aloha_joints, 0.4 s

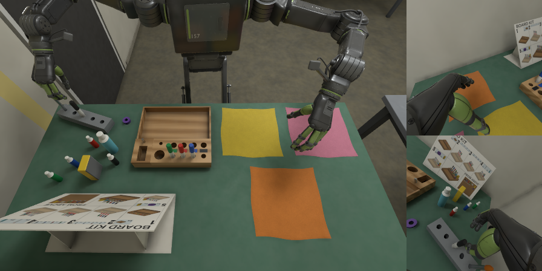R joints 75 121 -76 111 102 -50 -7, 296 -560 198, 2 1 -100, 100 -6 2, 36, tips 15 21 125, 24 72 125, 6 72 125, -10 40 66, -22 39 60. L joints 76 68 -69 101 -88 54 -147, 521 256 204, -5 -46 -89, -99 11 0, 96, tips 15 12 123, 21 -106 124, 4 -106 125, -13 -107 122, -28 -104 102. Torso joints 396. Base. Camera 858 -33 760, -51 0 -86, 4 100 -2
[1.325, 1.194, -1.209, 1.771, -1.540, 0.936, -2.563, 1.00, 0.015, 0.012, 0.123, 0.021, -0.106, 0.124, 0.004, -0.106, 0.125, -0.013, -0.107, 0.122, -0.028, -0.104, 0.102, 1.309, 2.107, -1.325, 1.930, 1.788, -0.879, -0.129, 0.38, 0.015, 0.021, 0.125, 0.024, 0.072, 0.125, 0.006, 0.072, 0.125, -0.010, 0.040, 0.066, -0.022, 0.039, 0.060, 0.396, 0.000, 0.000, 0.000]

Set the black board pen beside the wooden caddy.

[1.323, 1.194, -1.210, 1.771, -1.541, 0.934, -2.563, 1.00, 0.015, 0.012, 0.123, 0.021, -0.106, 0.124, 0.004, -0.106, 0.125, -0.013, -0.107, 0.122, -0.028, -0.104, 0.102, 1.345, 2.098, -1.511, 1.909, 1.753, -0.745, -0.187, 0.38, 0.015, 0.021, 0.125, 0.023, 0.073, 0.125, 0.006, 0.073, 0.126, -0.010, 0.041, 0.065, -0.021, 0.039, 0.060, 0.397, 0.000, 0.000, 0.000]
